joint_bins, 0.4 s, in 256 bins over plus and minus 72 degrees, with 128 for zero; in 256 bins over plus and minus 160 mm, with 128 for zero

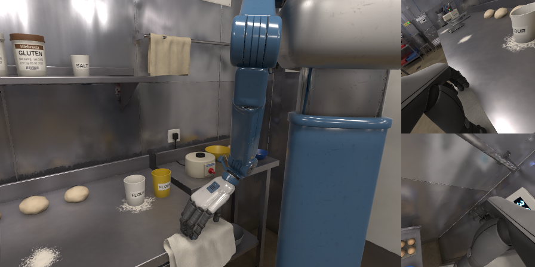R joints 74 12 -75 92 -141 91 -108, 782 105 1455, 0 0 -100, 100 0 0, 136, tips 21 -15 175, 30 148 177, 6 149 178, -18 150 173, -40 147 146. L joints -65 4 1 99 145 62 -20, -156 427 902, 10 12 -99, 63 -77 -3, 114, tips 25 2 176, 30 -133 178, 7 -133 177, -18 -128 172, -40 -130 153. Torso joints 846. Camera -953 330 1446, 96 13 -24, 13 -99 1

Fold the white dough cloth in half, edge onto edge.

128 128 128 127 128 128 128 255 128 128 128 128 128 128 128 128 128 128 128 128 128 128 128 130 141 123 130 138 135 132 217 127 131 128 128 126 128 128 125 127 128 122 128 129 125 127 127
